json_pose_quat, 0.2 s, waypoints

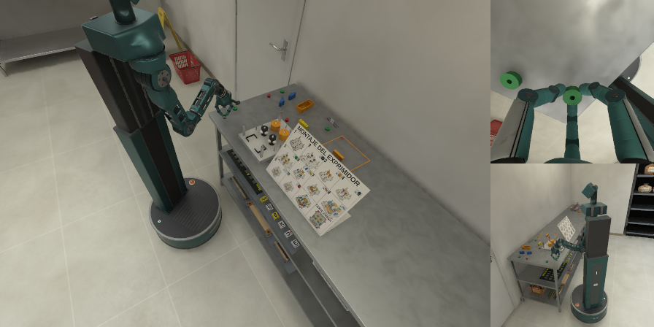R 129 393 39, 0 0 -100, -44 -90 0, 26, tips 0 -21 153, 18 11 152, -19 11 153. Base. Camera 757 -549 1005, -27 55 -79, 88 48 3
{"arm": {"position": [0.129, 0.393, 0.039], "rotation": [0.001, 0.974, -0.226, -0.002], "gripper": 0.026, "thumb": [0.000, -0.021, 0.153], "index": [0.018, 0.011, 0.152], "middle": [-0.019, 0.011, 0.153]}, "base": [0.000, 0.000, 0.000]}

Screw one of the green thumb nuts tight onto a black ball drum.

{"arm": {"position": [0.168, 0.386, 0.059], "rotation": [0.001, 0.954, -0.300, -0.002], "gripper": 0.010, "thumb": [0.000, -0.008, 0.147], "index": [0.002, 0.002, 0.143], "middle": [-0.002, 0.001, 0.144]}}
